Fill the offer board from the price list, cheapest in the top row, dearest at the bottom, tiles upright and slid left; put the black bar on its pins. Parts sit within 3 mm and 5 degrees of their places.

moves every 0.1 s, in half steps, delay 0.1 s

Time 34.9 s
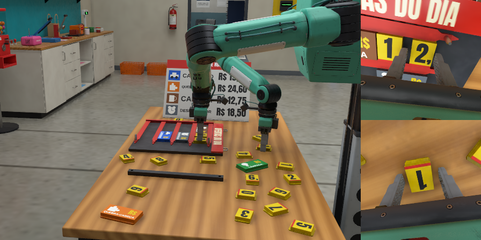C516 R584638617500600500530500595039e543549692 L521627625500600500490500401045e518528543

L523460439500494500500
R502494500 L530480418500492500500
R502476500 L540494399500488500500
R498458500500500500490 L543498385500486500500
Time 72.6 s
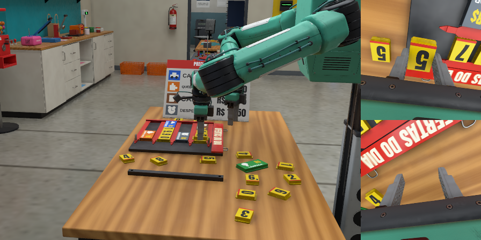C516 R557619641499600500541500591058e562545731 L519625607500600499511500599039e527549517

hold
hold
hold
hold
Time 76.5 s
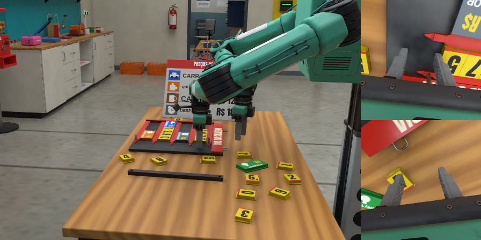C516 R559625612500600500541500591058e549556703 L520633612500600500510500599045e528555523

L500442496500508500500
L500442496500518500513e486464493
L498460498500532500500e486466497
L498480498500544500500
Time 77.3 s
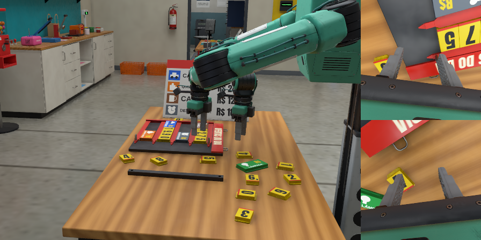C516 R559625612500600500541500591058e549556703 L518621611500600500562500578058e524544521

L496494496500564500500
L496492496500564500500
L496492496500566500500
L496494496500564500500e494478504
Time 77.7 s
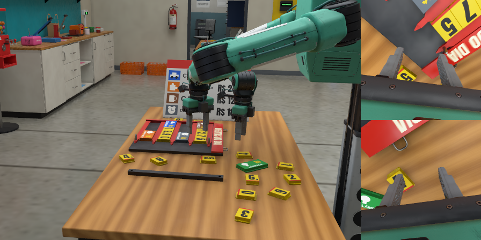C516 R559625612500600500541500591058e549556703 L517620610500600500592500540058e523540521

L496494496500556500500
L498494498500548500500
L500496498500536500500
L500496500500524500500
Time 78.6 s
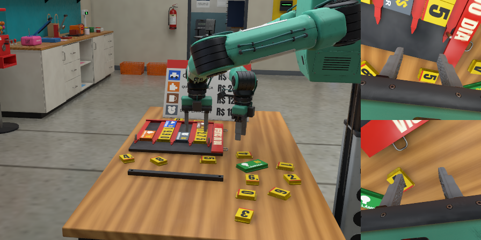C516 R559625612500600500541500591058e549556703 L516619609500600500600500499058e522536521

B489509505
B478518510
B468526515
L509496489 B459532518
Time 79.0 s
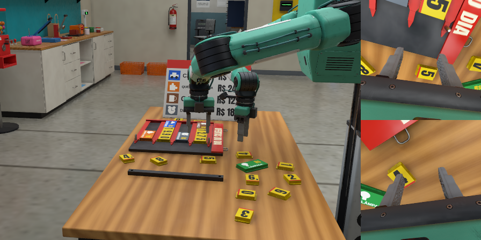C516 R566625602501600500539500592058e554556692 L523619599501600499600499502058e532536510

B454536521
B453536521
B456534520
B462530518
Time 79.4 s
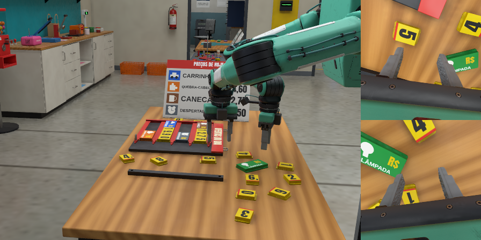C516 R585625579500600500533500594058e567556670 L542619573500600500600500508058e555537486

B471524514
B481515509
hold
hold
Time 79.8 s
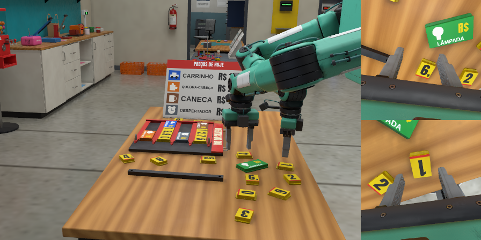C516 R593625569500600500530500595058e572556659 L550619561500600500599500511058e567537476

hold
hold
hold
hold
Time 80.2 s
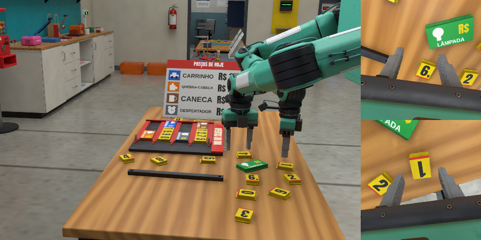C516 R592625570500600500531500595058e572556659 L549619563501600500599499511058e566537475

hold
hold
hold
hold
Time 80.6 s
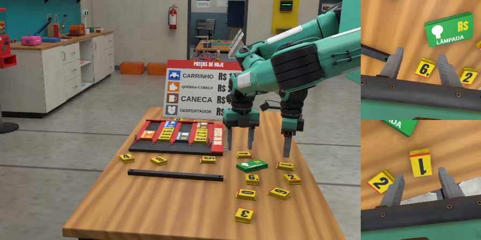C516 R593625570500600500530500595058e572556659 L550619562500600500599500511058e566537475

R504526500500504500500 L504498498
R504554502500506500500 L504498496
R504560502500504500500 L504500494
R502548502 L507500492
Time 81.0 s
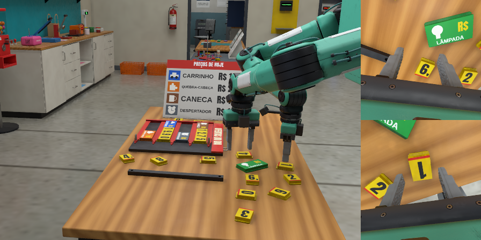C516 R593633570501600500533500594058e574561659 L550619562500600500599500511058e567537475

R502530502 L509500491
R500512500500502502474 L509498489
R502502500 L509498489
R504500500500500500500 L509500489
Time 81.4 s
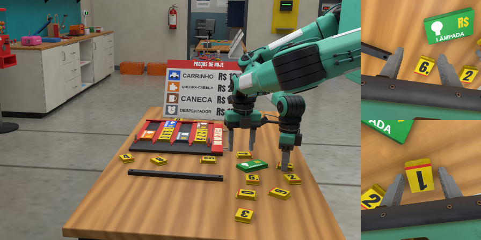C516 R593638570500600500534500594048e576563659 L551619560500600500599500511058e568536472

L509500489
R502496500 L511500489
R502478500 L511500489
R500456502500500500490 L511500487
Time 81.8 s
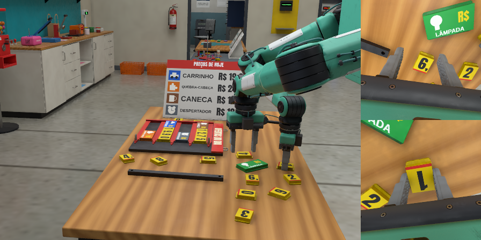C516 R593638570500600500534500594039e575562659 L553620557500600500599500511058e569536470

R495442516 L513500485
R488440529500498500500 L517500481
R474448550500496500500 L522502480
R457460569500494500500 L524502478
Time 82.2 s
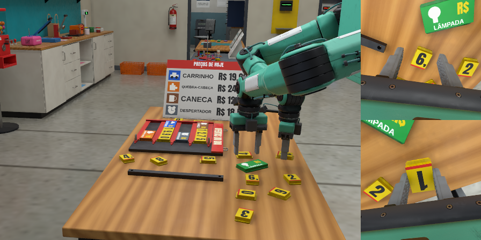C516 R591626574500600500533500594039e573554666 L556620553500600500599500511058e571536466

R438476582500492500500 L528502476
R424488583500492498500 L534502476
R408494573500492498500 L538502475
R397496561502492500500 L542502475
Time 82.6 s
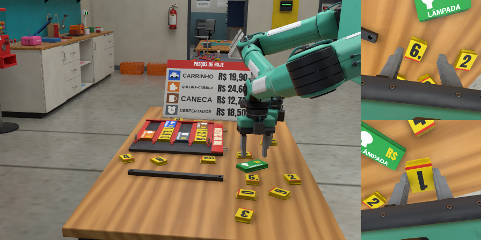C516 R576622591501600500527500596039e577544683 L562621548500600500599500511058e574537460

R390498544502492502500 L546504477
R387498532500492502500 L547504481
R384500524500492502500 L547504487
R382500517500492500500 L549504492e507504492
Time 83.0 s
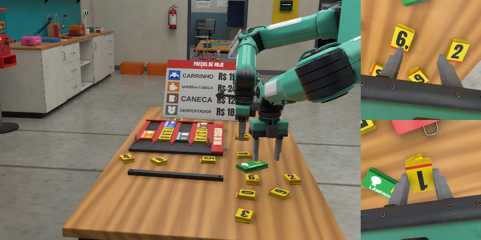C516 R552622600500600500521500598039e577539685 L571622544500600500599500511058e577538456

R381502511500492500500 L550506496e504506496
R381502509500492502500 L550506498e504510498
R383502511502492502500 L550508502
R387502514502492502500 L550506506
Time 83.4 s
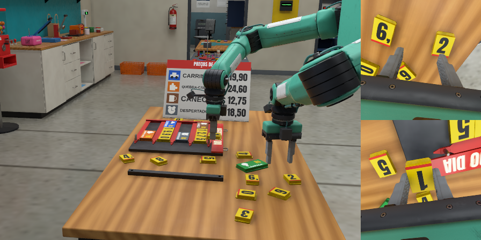C516 R526623603501600500515500599039e572538677 L581623543500600500599500511058e578540455

R399504517500494502500 L543506509
R416506520500494502500 L537506509
R439504518 L528504506
R461502513500498502500 L520502505
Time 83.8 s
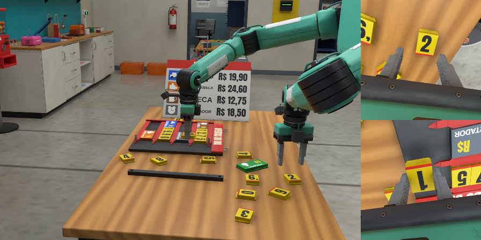C516 R505624607501600500511500599039e569540668 L590625544500600500599500511058e578544457

R483500507 L512500503
hold
R502498500
hold
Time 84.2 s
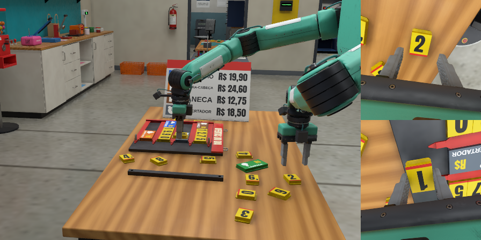C516 R501625608500600500510500599039e568540667 L592625545500600500599500511058e578544457

R502502500 L502504500
R504520502 L500528500500498500500
R504538504 L500552500
R502544506 L500558500
R502538504 L502550500e503520508
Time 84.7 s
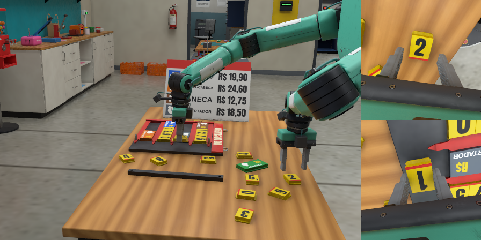C516 R501631609500600500510500599039e569543665 L591634545501600500599499512058e580549458

R502526502 L502530500
R504514502 L502512500500500502474
R503504508
R505502518500500500510
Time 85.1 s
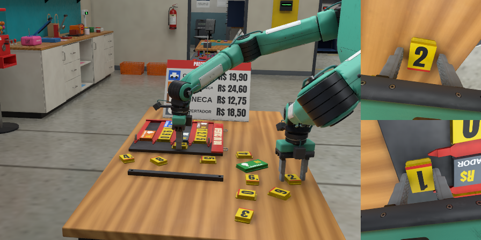C516 R501635609500600500510500599039e569545664 L591639545500600500599500512041e580551459

R509502545500500500506
R511500569 L500494502
R512498581 L502476502
R511494575 L500456502500500500490
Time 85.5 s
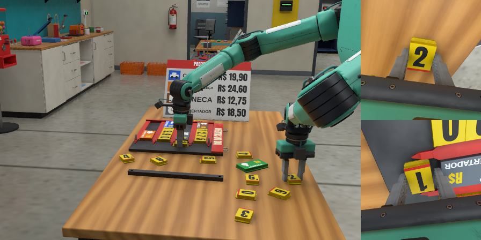C516 R502636620500600500510500599046e573545673 L591638545500600500599500512040e580550459

R507476545 L486444503500508500500
R505456510 L470442504500518500500
R510442501 L443448506500530500500
R518442507500498498509 L419460510500542500500
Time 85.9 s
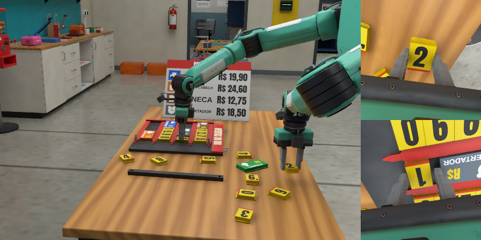C516 R504628628500600500510500599045e574540680 L584625546500600500600500499039e577541458

R533456518500496498500 L399474515500552500500e470446524
R546476525500494500500 L386486518500560500500e470452530
R558490532500492500500 L380494519500562500500e471466538
R564496535500492500500 L380496517500564500500e473476542
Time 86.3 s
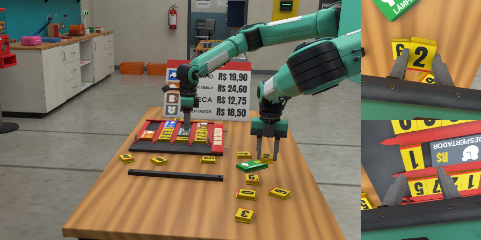C516 R511622632500600500507500600054e580536691 L564622549501600500593499464039e571532464

R566500535500492498500 L380498517500564502500e475484544
R566500535500492498500 L380500517502564502500e476492548
R568502535500492498500 L383502515502564500500
R568504535500492500500 L381502515500564502500
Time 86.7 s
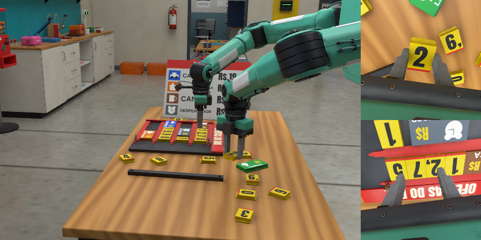C516 R526622640500600500500500600054e588534702 L534622553501600500562499421039e565529474

R566506535500492500500 L381504515500564502500
R564508535500492500500 L385506516500562502500
R558508530500494498500 L397506514502556502500
R550508524500494498500 L413506512502548502500
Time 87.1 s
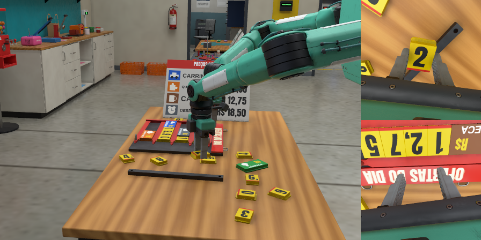C516 R539624648500600500494500600054e598533712 L509624557501600500522500402039e562532488

R537506517 L435506507500536502500
R525504512500498500500 L460506503500524502500
L482502499500512502500
hold
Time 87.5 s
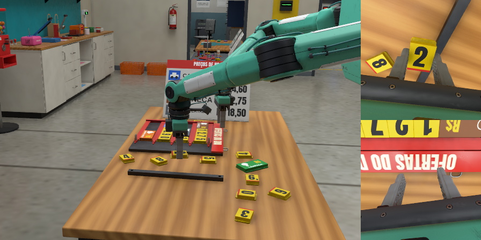C516 R545625651500600500492500600054e602533715 L499625558500600500503500400039e561535497

R502496496 L502498498
hold
hold
hold
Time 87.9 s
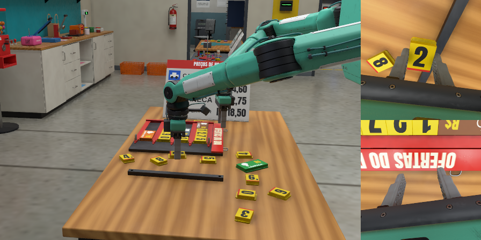C516 R545625651500600500492500600054e602533715 L498625558500600500502500400039e561535497

L504498496
L504498494
R502496496
hold
hold
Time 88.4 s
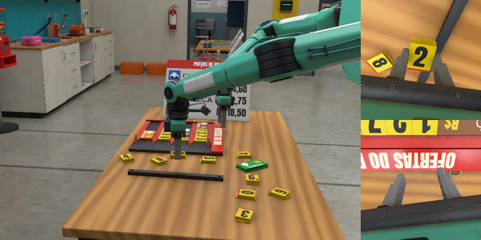C516 R545625651500600500492500600054e602533715 L499625558500600500502500400039e561535496

hold
B503498499
B510491495
R500500500 B521481489
